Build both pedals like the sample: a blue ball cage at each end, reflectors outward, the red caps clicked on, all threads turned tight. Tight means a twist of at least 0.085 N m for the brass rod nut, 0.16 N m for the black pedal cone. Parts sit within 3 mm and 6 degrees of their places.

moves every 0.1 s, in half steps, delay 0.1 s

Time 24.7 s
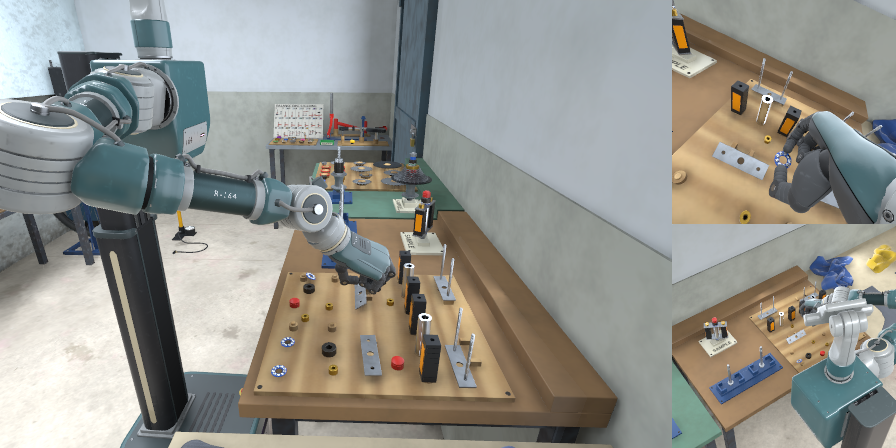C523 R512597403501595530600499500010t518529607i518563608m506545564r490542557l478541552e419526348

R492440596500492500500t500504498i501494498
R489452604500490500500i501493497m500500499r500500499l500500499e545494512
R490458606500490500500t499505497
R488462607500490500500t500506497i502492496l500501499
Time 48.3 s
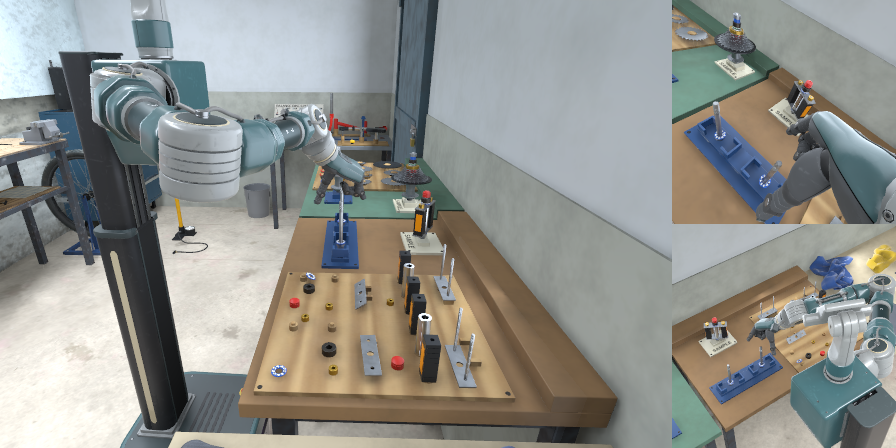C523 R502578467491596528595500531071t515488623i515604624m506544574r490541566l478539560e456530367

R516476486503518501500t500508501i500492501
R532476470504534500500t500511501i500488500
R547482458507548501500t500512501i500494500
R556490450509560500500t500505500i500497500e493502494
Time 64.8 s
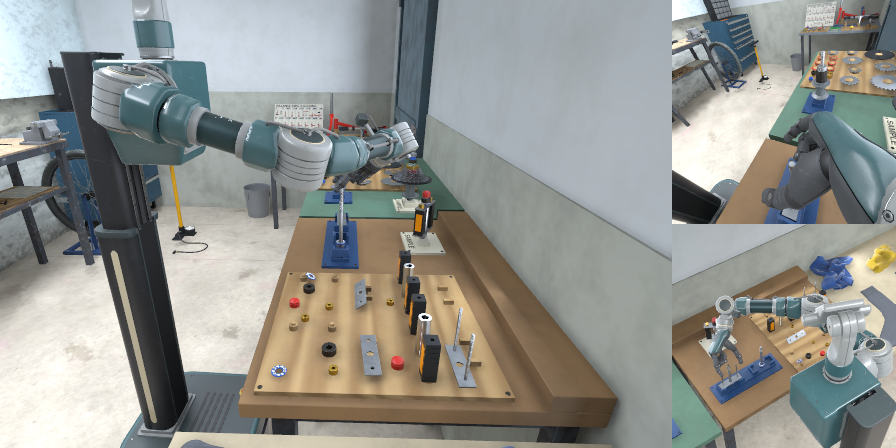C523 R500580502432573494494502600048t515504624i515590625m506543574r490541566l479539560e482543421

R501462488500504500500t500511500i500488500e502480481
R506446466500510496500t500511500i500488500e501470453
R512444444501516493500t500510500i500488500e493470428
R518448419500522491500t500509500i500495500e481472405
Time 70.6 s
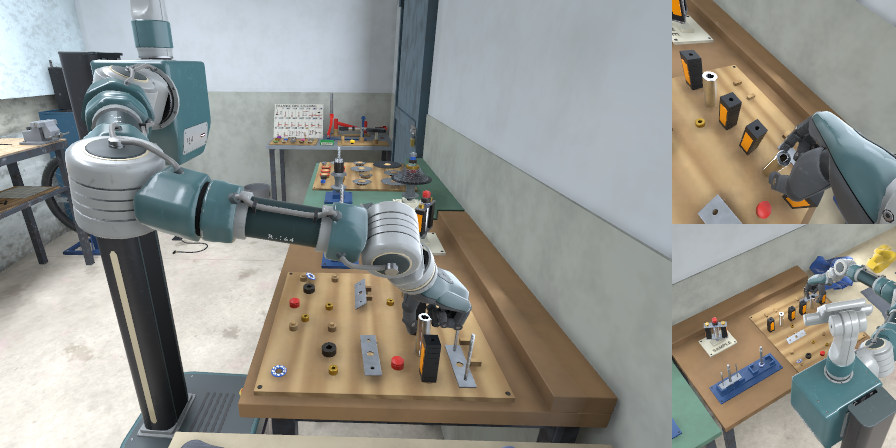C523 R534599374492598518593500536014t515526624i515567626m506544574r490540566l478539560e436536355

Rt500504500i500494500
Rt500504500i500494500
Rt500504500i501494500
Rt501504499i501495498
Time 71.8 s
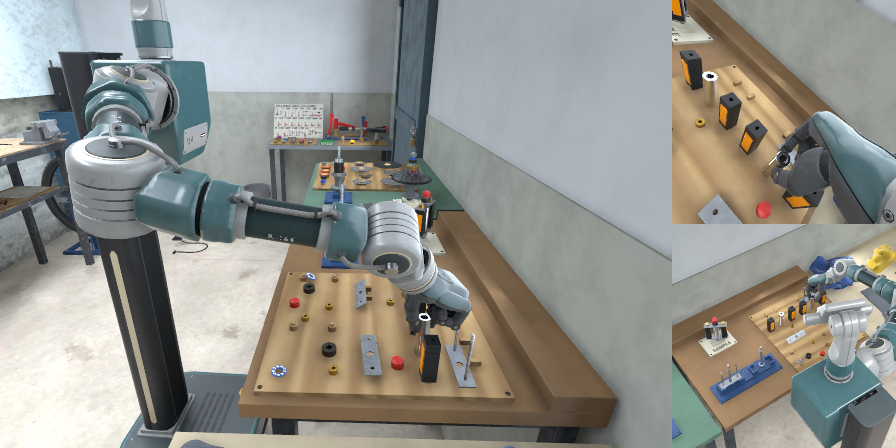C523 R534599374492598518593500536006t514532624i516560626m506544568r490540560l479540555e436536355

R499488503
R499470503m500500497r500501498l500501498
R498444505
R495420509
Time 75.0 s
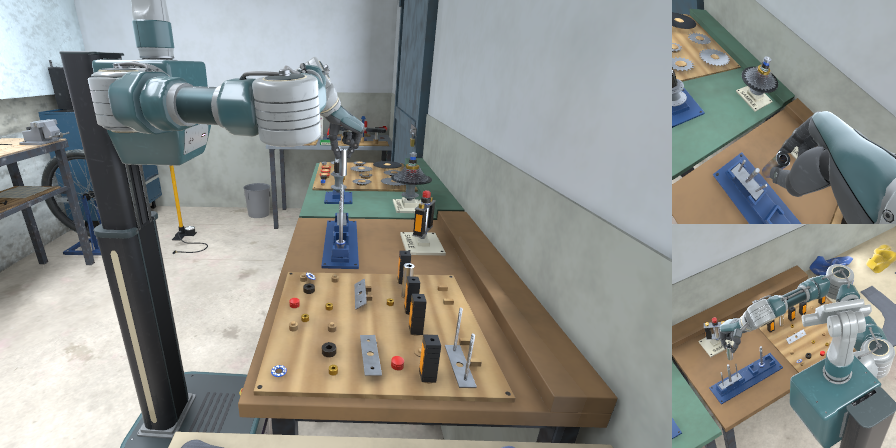C523 R504559501493598518593500536006t515531625i515560626m507545563r489543556l478542551e479519398

R496520511
R497510503
hold
R497500503
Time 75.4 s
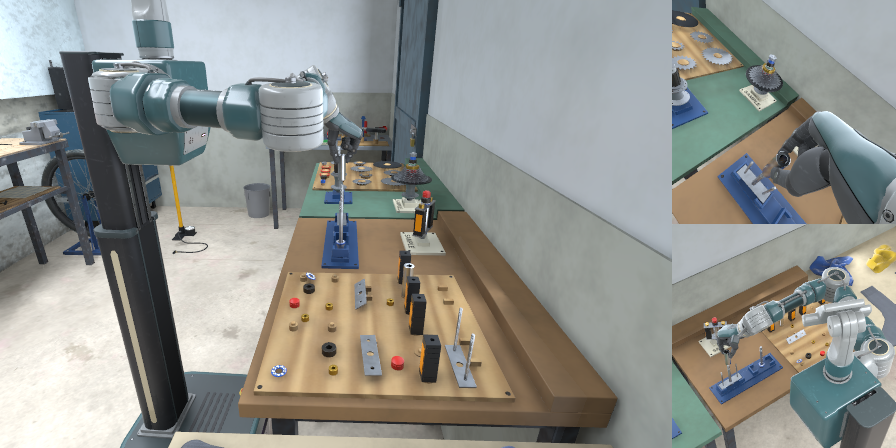C523 R503562502494598519593499536006t515531625i515560626m507545563r489543556l478542551e481522402

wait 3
R498500501
R498502501
hold
hold
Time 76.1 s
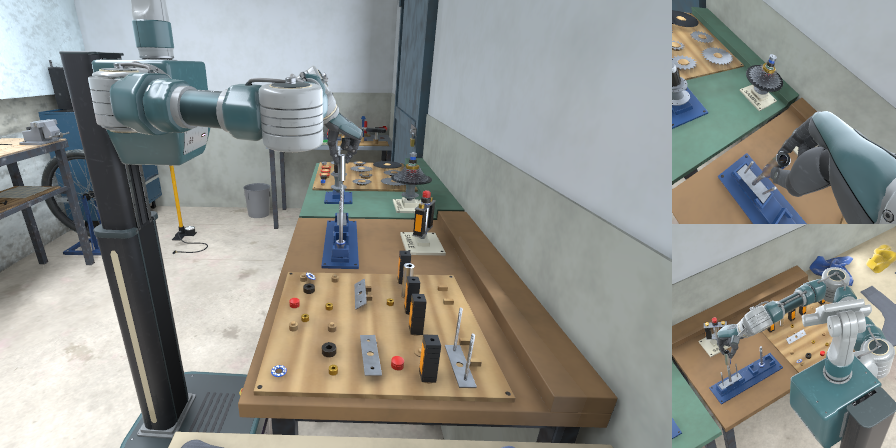C523 R503563503493598519593499536006t515531625i515560626m507545563r489543556l478542551e481522402

hold
R499500503
R499502503
R497506503
R497508503
R497510503
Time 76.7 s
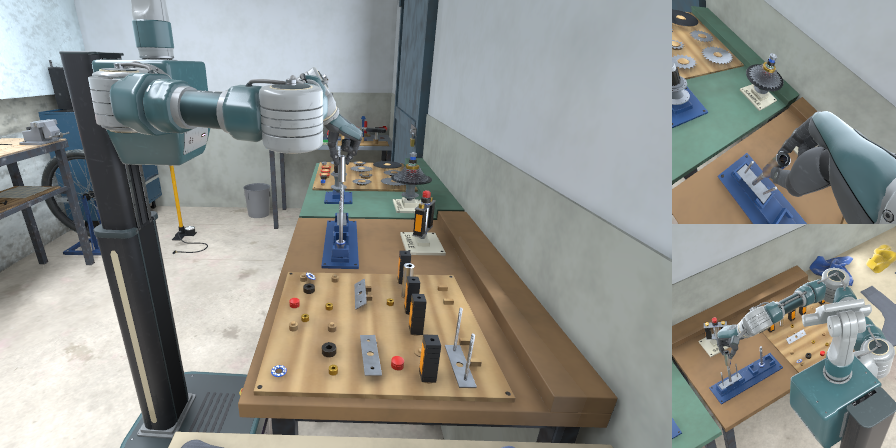C523 R503563503493598519593499536006t515531625i515560626m507545563r489543556l478542551e481522402

R499512503
R498512501e499500498
R498508501
R496506502
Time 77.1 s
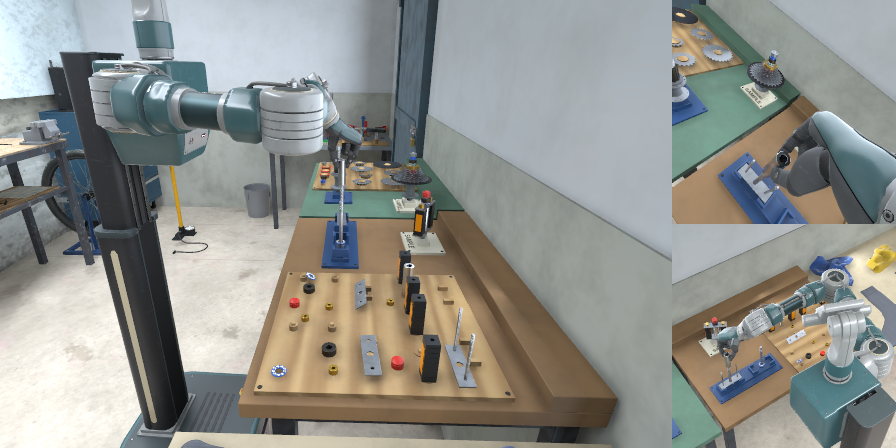C523 R503566503493598518593499536006t515531625i515560626m507545563r489543556l478542551e481523402

R497508503
hold
R499504503
hold
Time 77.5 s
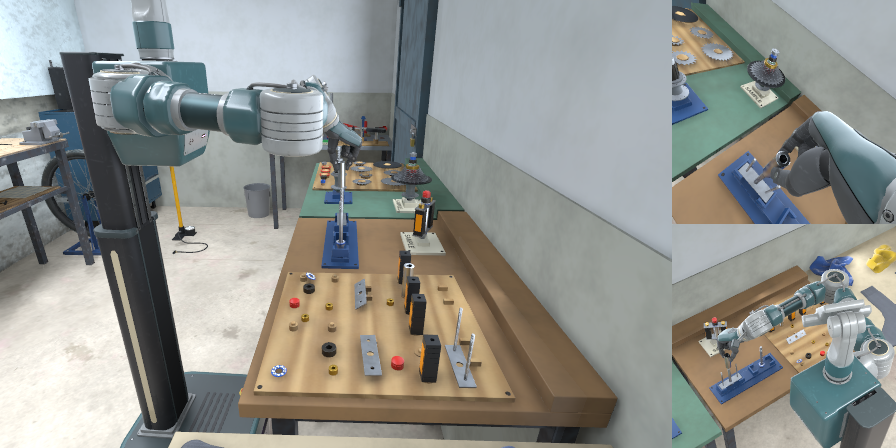C523 R503567503493598519593499536006t515531625i515560626m507545563r489543556l478542551e481524402

hold
hold
R498514501
R498530501
R497546503
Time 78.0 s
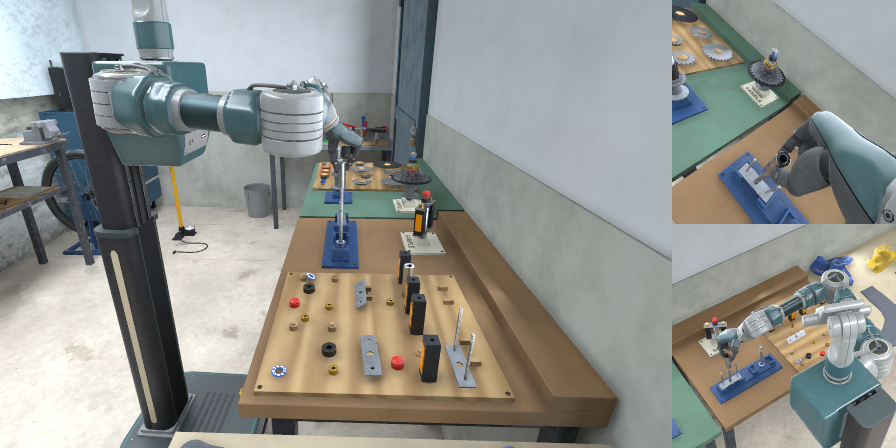C523 R503568503494598519593499536006t515531625i515560626m507545563r489543556l478542551e481525401

R497554503
R497560503
R498558501
R496556502e494528496
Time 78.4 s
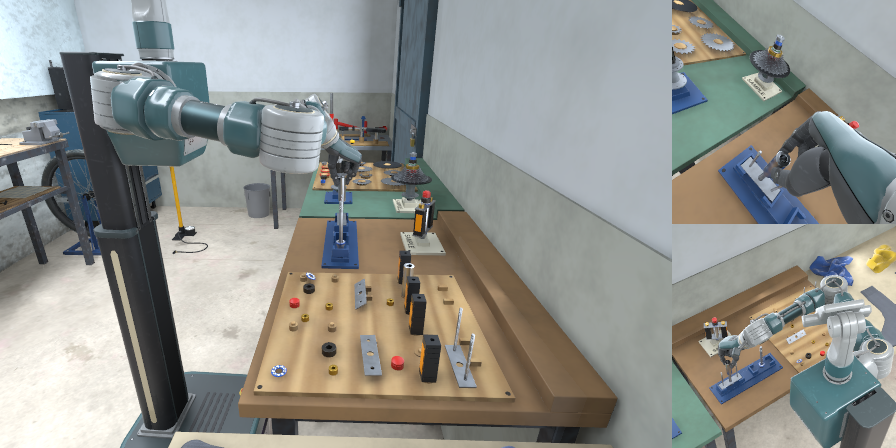C523 R503579503493598518593499536006t514532625i515560626m507545563r489543556l478542551e480532402

R496550502
R497540503
R499528503
R499514503t503517494
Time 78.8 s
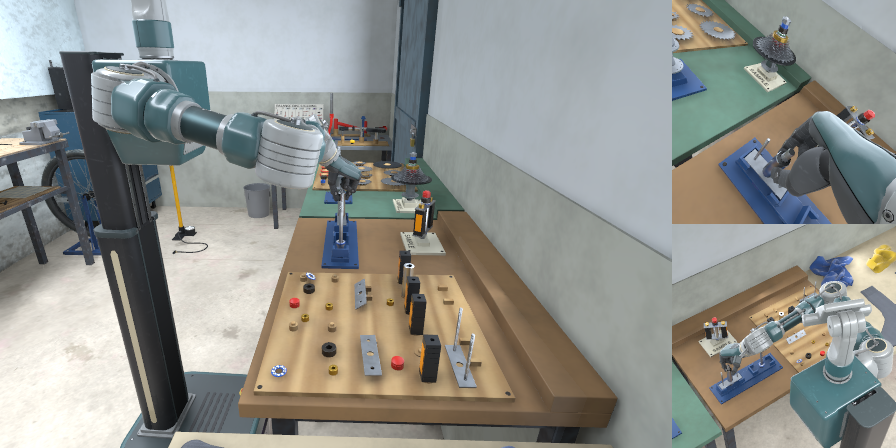C523 R503590503493598518593500536006t514532624i515561626m507545563r489543556l478542551e479537402

hold
R496500502
hold
Rt502512496i502488496
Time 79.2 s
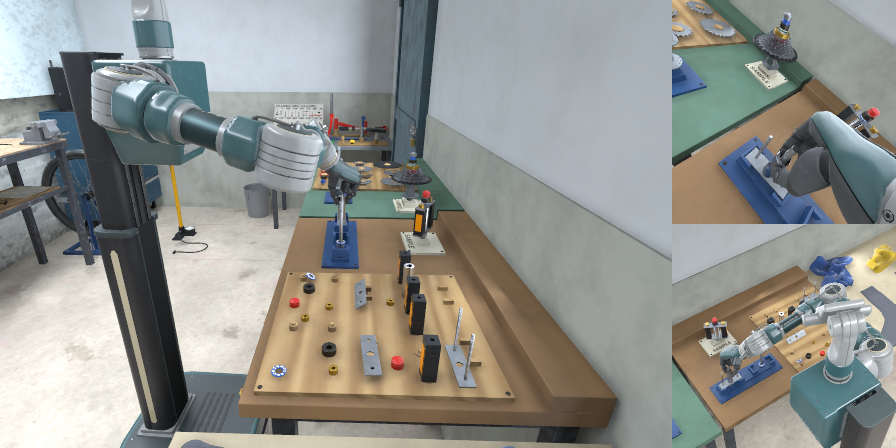C523 R503591503493598519593499536006t515532624i515561626m507545562r489543556l478542551e478538402

R499500503500502500500t501504499i501496499
Rt500499500i500501500
R499500503500502500500t500499500
Rt500498500i500501500
Rt500498500i499502500
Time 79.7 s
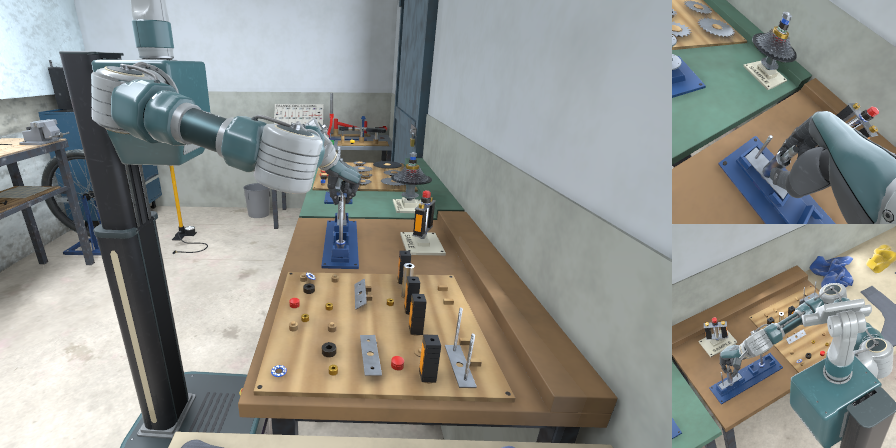C523 R503591503494598519594499535009t515530624i515563626m507545562r489543556l478542551e478539402

Rt500495500i499506500m500500502r500499501l500499501
Rt500493500i499508499r501497503l500500503
Rt500495500i500506499m500499507r500498506l501498505
Rm500499504r500499504l501499503
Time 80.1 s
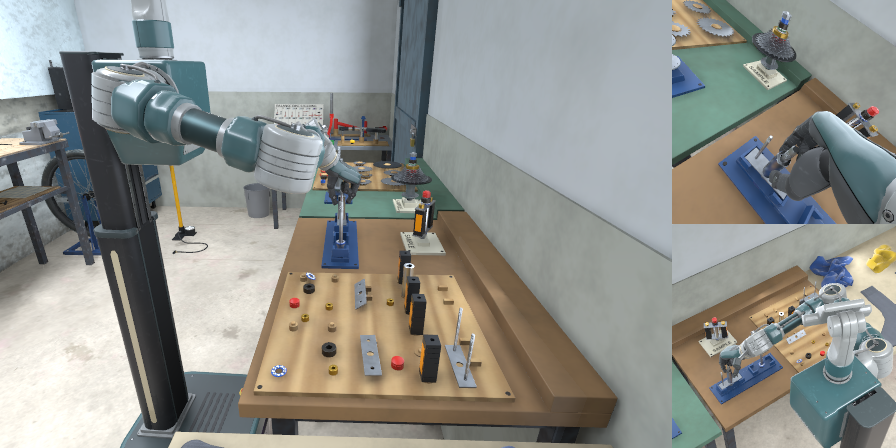C523 R503592503494598519594499535017t515525624i515568626m507545564r490541557l478541552e478539402

R496496502t500499500m500499508r500500503l501498503
R496480502m500500502r500500502l501499503
R498460501m500500505r500500502
R499440503m500500502r500500502e507462497
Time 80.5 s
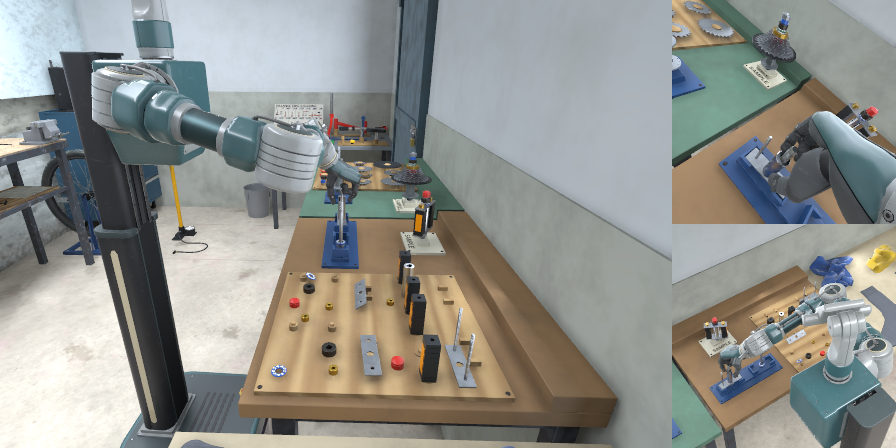C523 R503590503494598519594499535020t515523624i515571625m507543571r490540562l479539557e479538402

R498430501r500500502l500500502e507454497
R499438494498498501500m499500501r500500502
R503454483498494501500r500500502l500500501
R512470459495486498500m500500501
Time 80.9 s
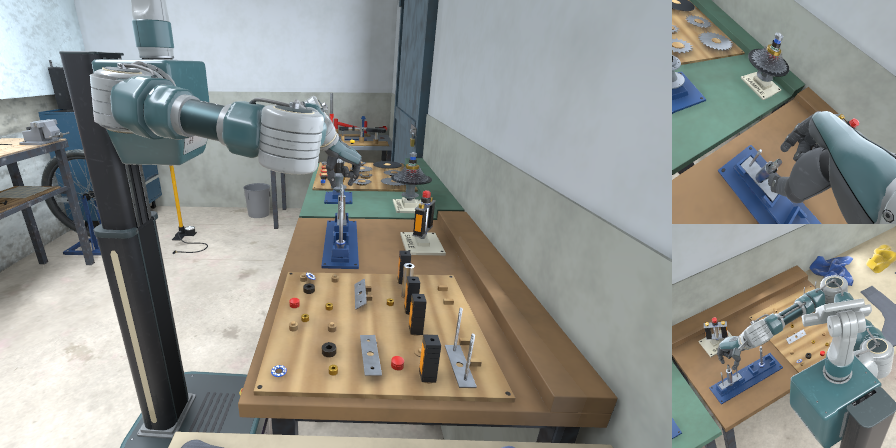C523 R503577502493598519594500535020t515522624i515571625m506543573r490540565l479539560e480530401

R518478434492480497500
R522486415491474495500
R525492402490470493500e452474414
R526498398490468492500
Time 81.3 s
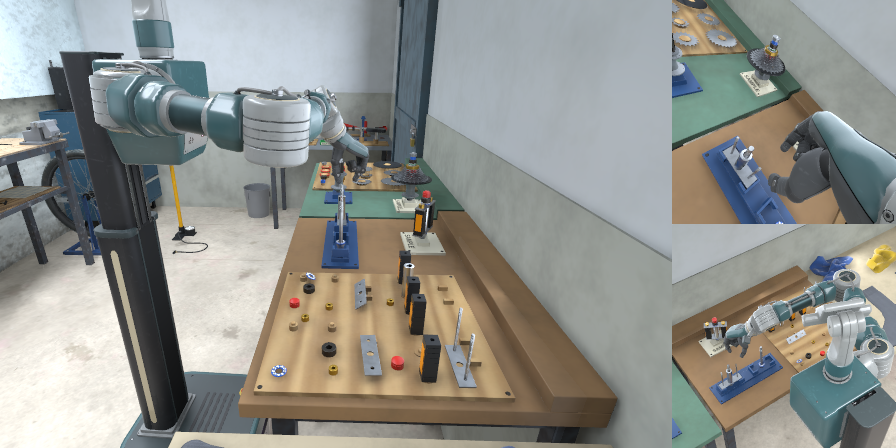C523 R507572489493599513588500547020t515522624i515571625m506543574r490540566l479539560e475525389

R528500399490468492500
R528504399490468492500
R527508397490468492500
R526510398490468492500e444498446
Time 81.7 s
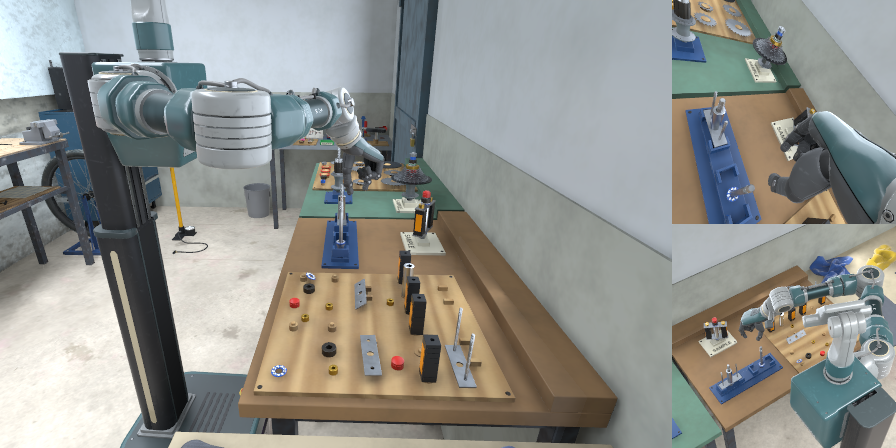C523 R513573467497600505575499566020t515522624i515571625m506543574r490540566l479539560e463522373

R526510398490468492500e448500454
R526510398490468489500e451504461
R526512398492468488500e453508465
R527512397492468488500
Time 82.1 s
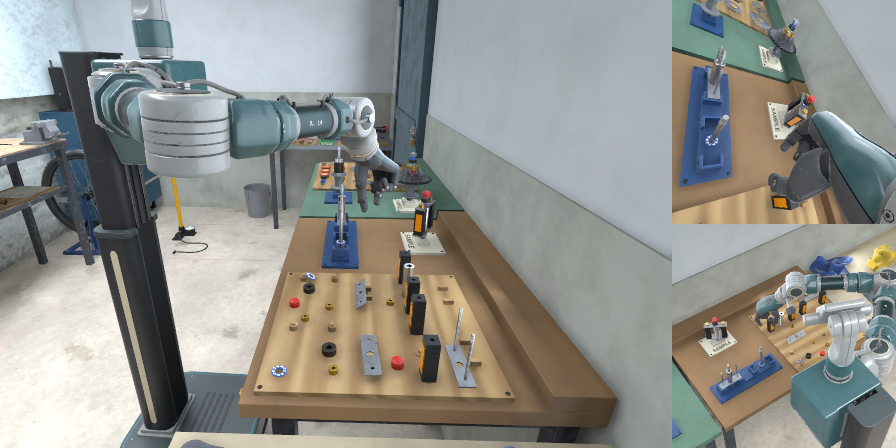C523 R519575445502600498558500581020t515522624i515571625m506543574r490540566l479539560e452523363

R527514397492468488500
R526514398492468488500
R526518398495468489500
R526520398495468489500
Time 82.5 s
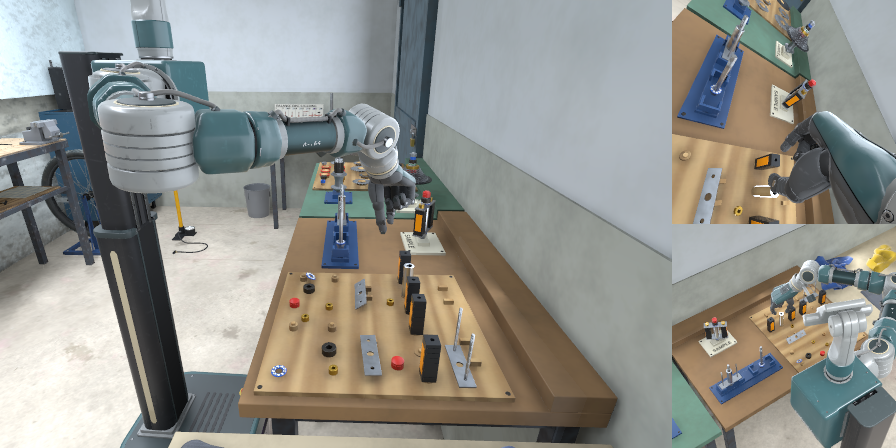C523 R525578423511599495539500592020t515522624i515571625m506543574r490540566l479539560e445525358

R526522398496468486500e492514497
R525524401496468486500e498512501
R523528406497470488500e510514507
R519532423498476490500
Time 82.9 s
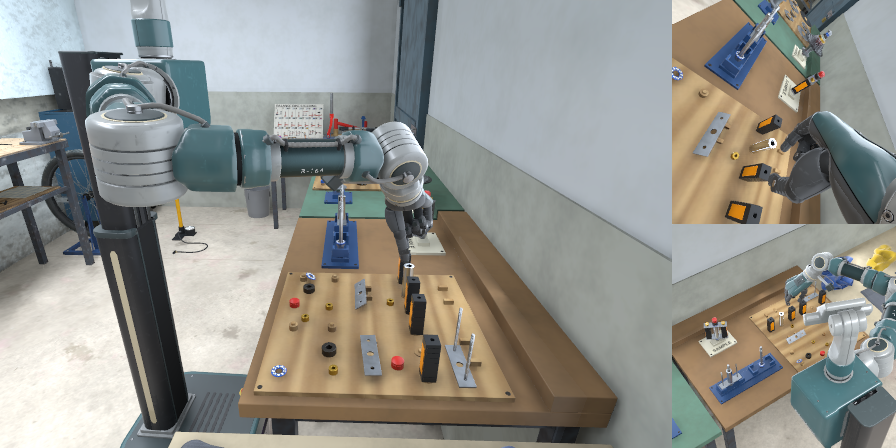C523 R531582401520598496517500598020t515522624i515571625m506543574r490540566l479539560e442528357

R514534440498480492500
R506532466497488495500
R502528486
R499516498
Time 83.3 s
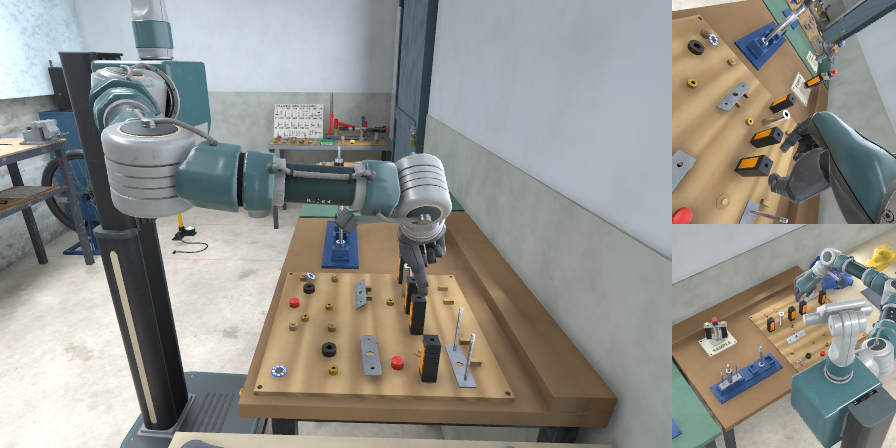C523 R534589388525597499503500600020t515522624i515571625m506543574r490540566l479539560e445532359

hold
hold
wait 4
R497496503
hold
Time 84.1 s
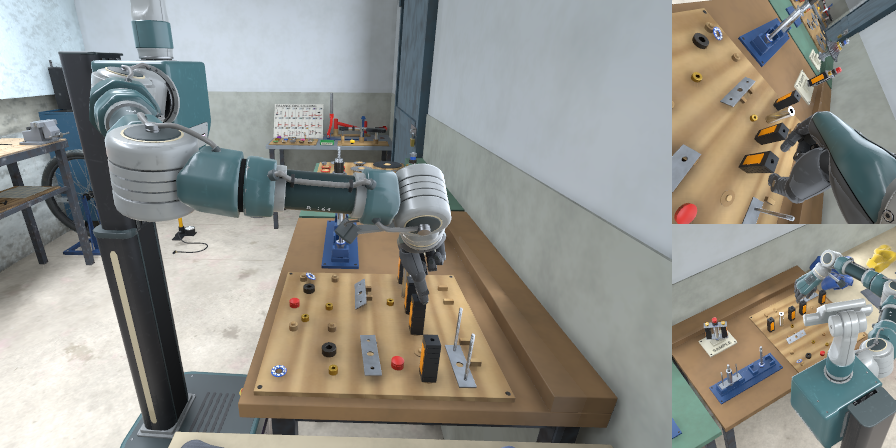C523 R534592388526597498503501600020t515522624i515571625m506543574r490540566l479539560e445533359

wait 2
R499502503
R499506503500498500500
R499510503
R496510502
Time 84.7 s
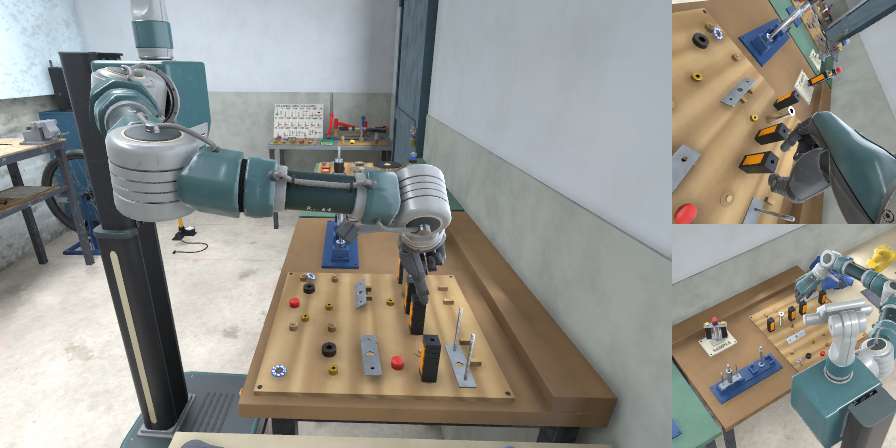C523 R535592388526597499502501600020t515522624i515571625m506543574r490540566l479539560e445533360

R496510502
R496510502
R499510503
R499510503
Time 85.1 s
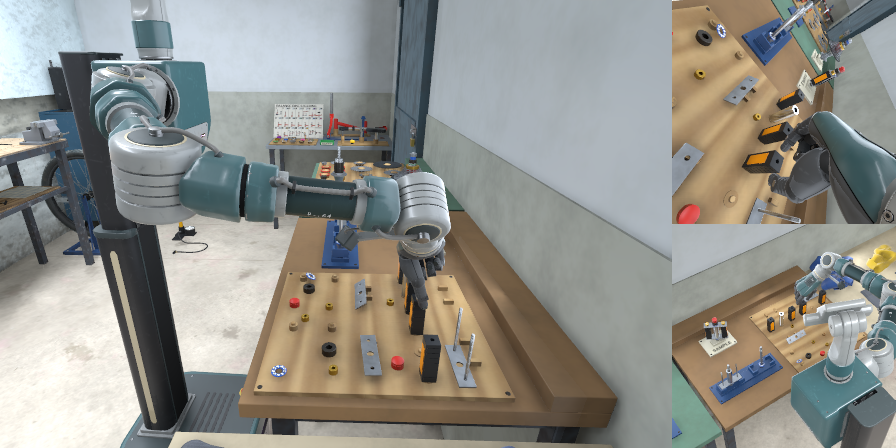C523 R534594388526597499502501600020t515522624i515571625m506543574r490540566l479539560e445534360

R499510503
R497510503
R497510503
R499510503
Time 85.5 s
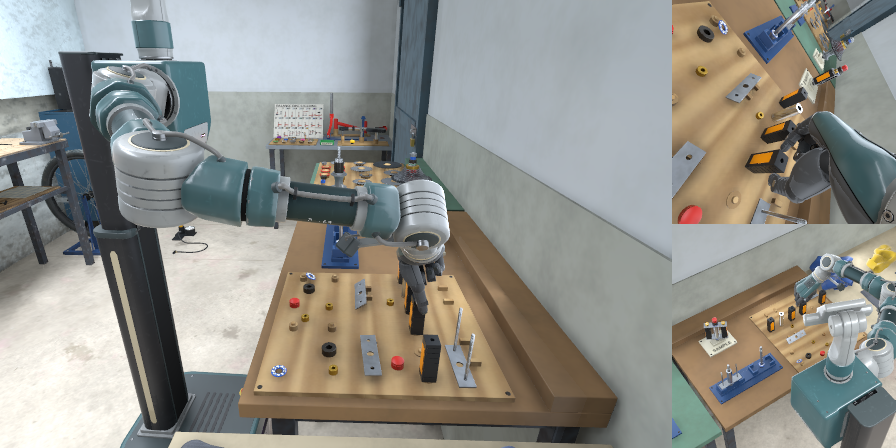C523 R535597388526597499502501600020t515522624i515571625m506543574r490540566l479539560e446535360

R498508501
hold
hold
hold
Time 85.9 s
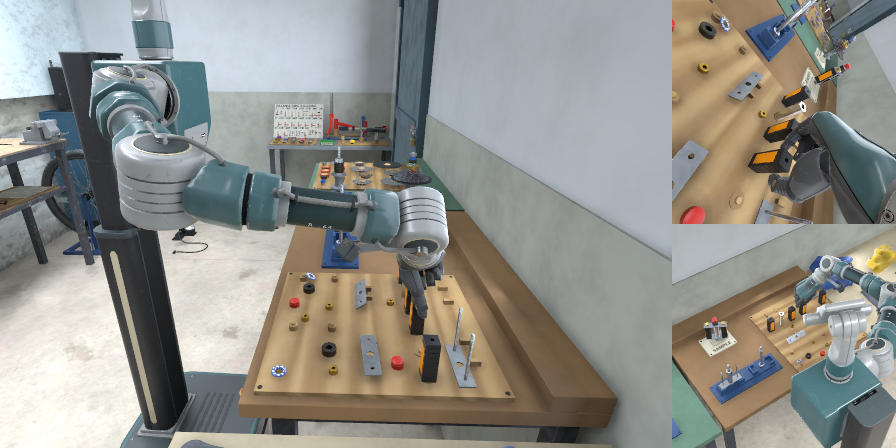C523 R535599388526597499502501600020t515522624i515571625m506543574r490540566l479539560e446536361

Rt500505500i500496500
hold
Rt500505500
Rt500504500i500496500
Rt500504500
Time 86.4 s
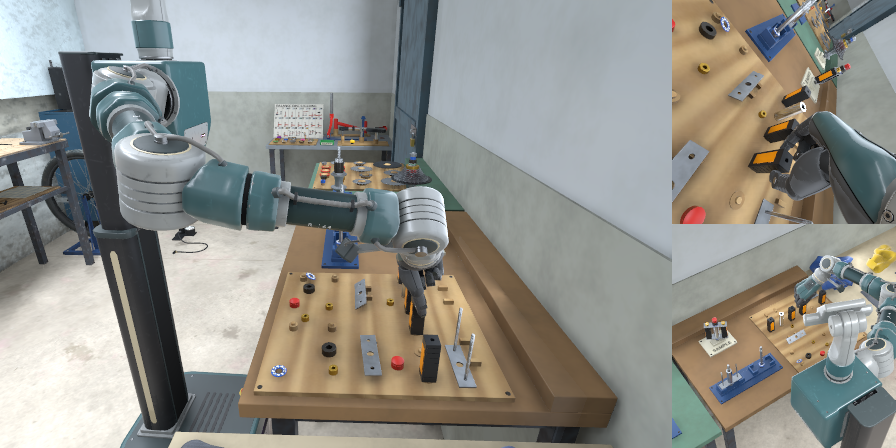C523 R535599388526597499502501600014t515527624i515568625m507543574r490540566l479539560e446536361

Rt500504500i500496500
Rt500502499i500498499
Rt501509497i501490497m500500498r500501498l500501498
Rt502517495i503484495m500500497r500500497l501500497
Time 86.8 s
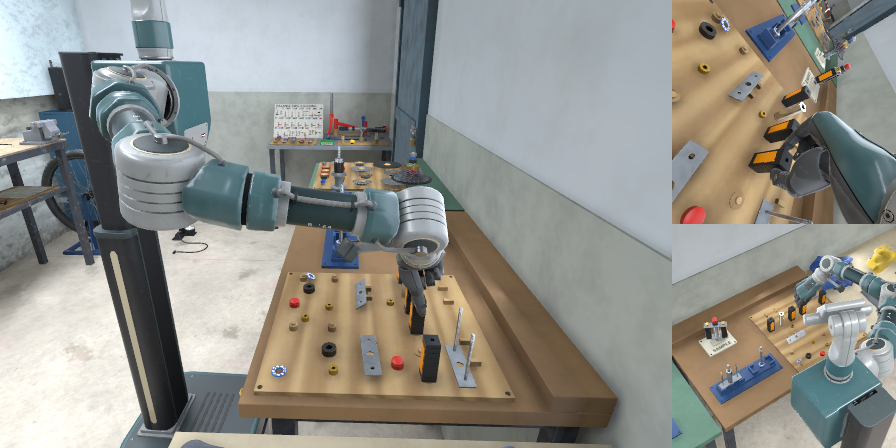C523 R534599388526597499502501600010t515529625i515566625m507543574r490540566l479539560e446536361

Rt502519494i503482494m500500497r500500497l501500497
Rm500500497r500500497l501501497
Rm500500497r500500497l501500497
Rm500500497r500500497l500500498
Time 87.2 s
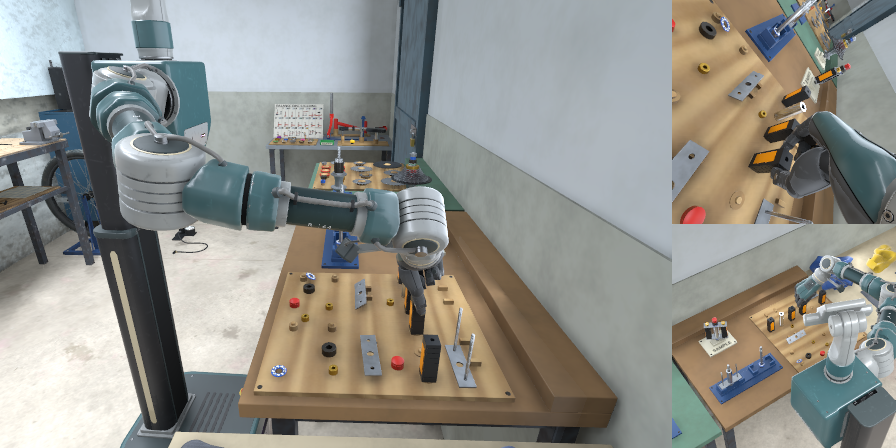C523 R535599388526597499502501600008t515531624i516564625m507543571r490540562l479539556e446536361

Ri503482494m500500497r500500497l500500498
hold
R497488503m500500497r500501498l500501498
R497470503
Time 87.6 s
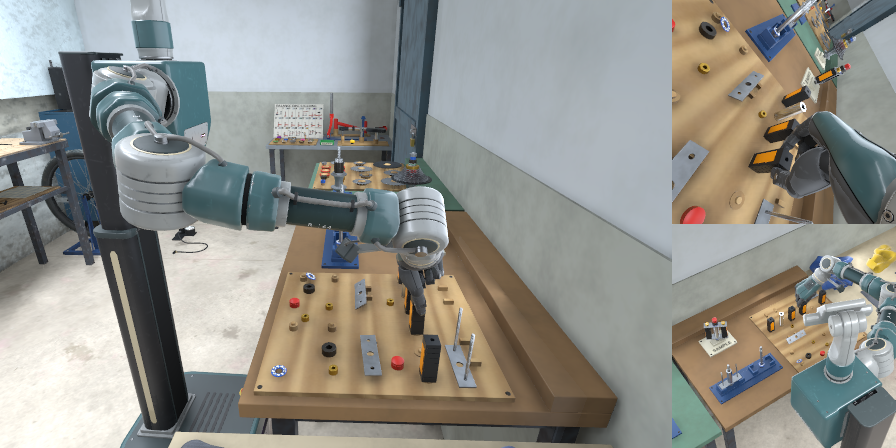C523 R535599388526597499502501600008t515531624i516564625m507543567r490540559l479540553e446536361

R499444503m500500497r500501498l500501498e500476496
R498422501e497466493
R495412504e497468493
R494414511500502500500m500501499r499501499l500501499e492470493
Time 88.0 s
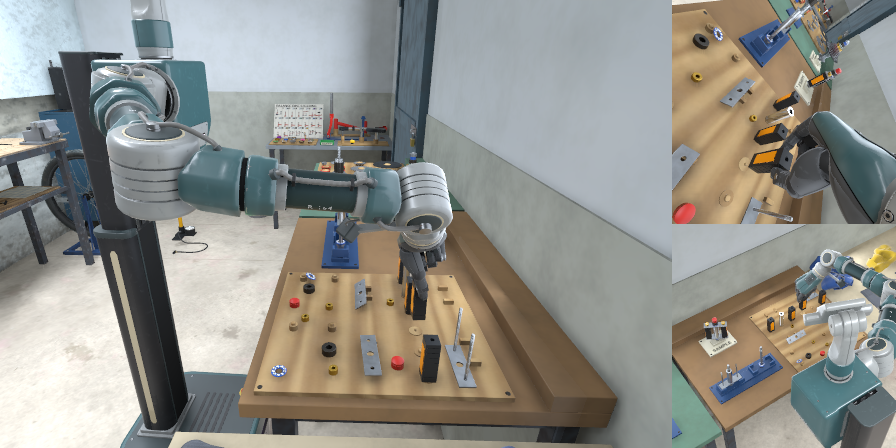C523 R535589388526597499502501600008t515531624i516564625m507543564r490541557l478541551e445531359

R491426528500510500500
R486440551500518500500
R480450575500526500500
R475458593500532500500
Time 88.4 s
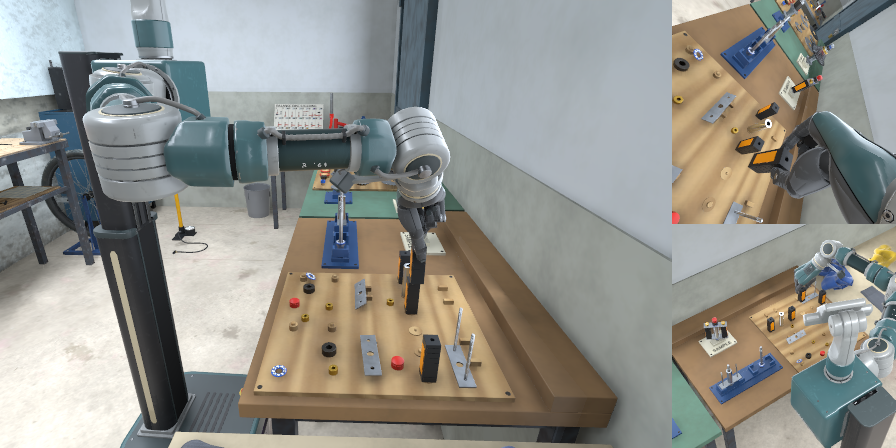C523 R533574393526597497509501600009t515531624i516564625m507544563r490542556l478542551e442526357

R473466603500536500500
R472470606502536499500e499478498
R472474606502536499500
R470476606500538500500
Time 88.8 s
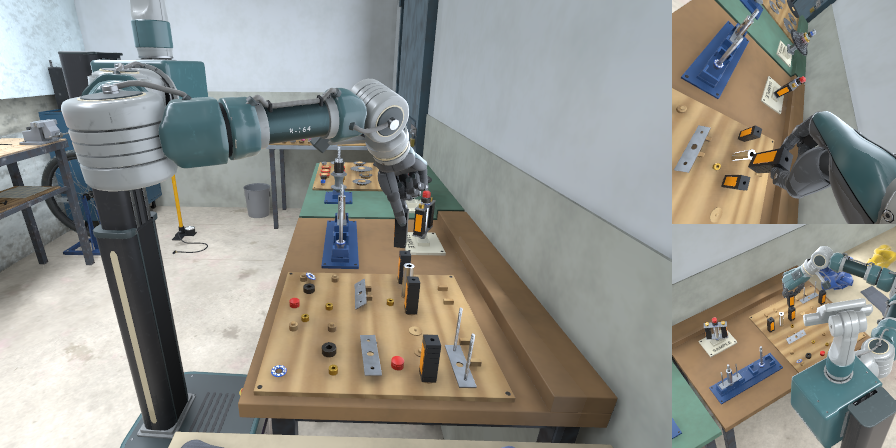C523 R528566412525596490532501595009t515531624i516564625m507544563r490542556l478542551e440522355

R471478608500538500500
R472480610503538501500
R473482607503538501500
R473482607502538499500
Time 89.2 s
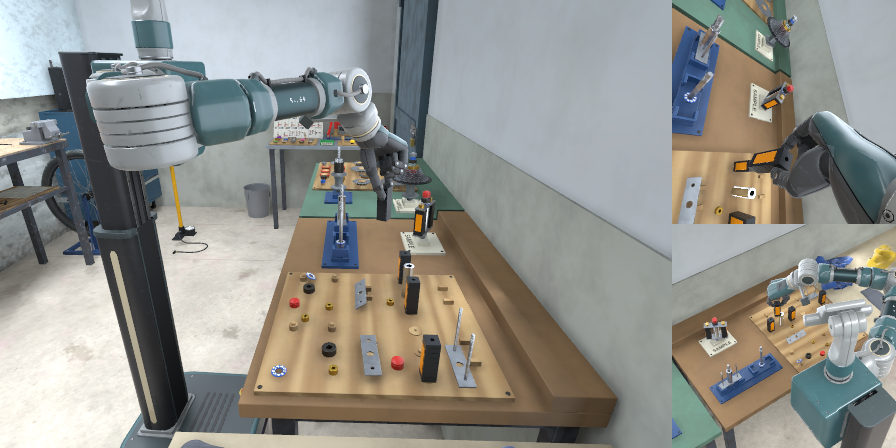C523 R523562434522596484556501583009t515531624i516564625m507544563r490542556l478542551e447518359

R473484607500540500500e574476560
R471484608500540500500
R471486608500538500500
R473488607500538500500
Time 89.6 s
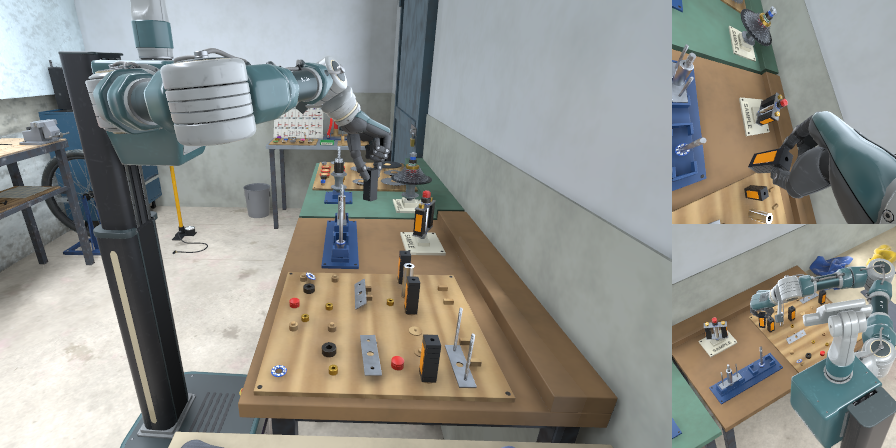C523 R517559456517596479577500564009t515531624i516564625m507544563r490542556l478542551e462513372

R473490607500538500500
R473490607500540500500
R471492608500540500500e556480631
R471494608500538500500e543480636
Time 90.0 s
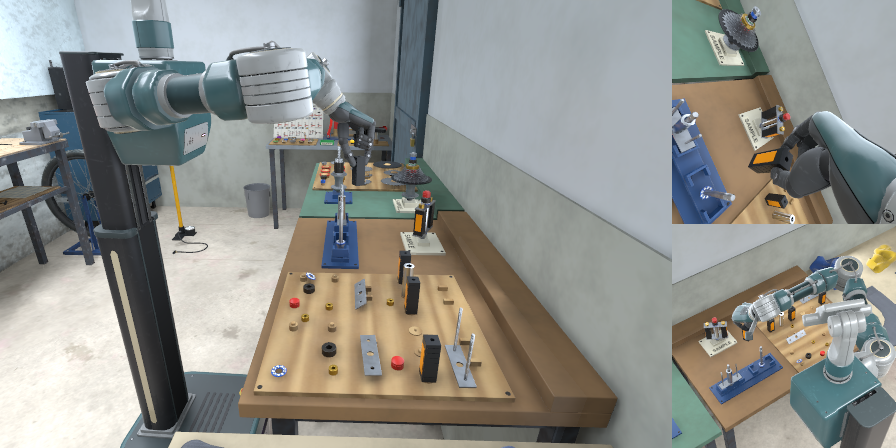C523 R512557477512596475591500541009t515531624i516564625m507544563r490542556l478542551e478510396

R472498606500536500500
R473502603500536500500e517484637
R475508593500534500500t503518494m500501500r500501500e504476624
R479512578501528497500e498486600
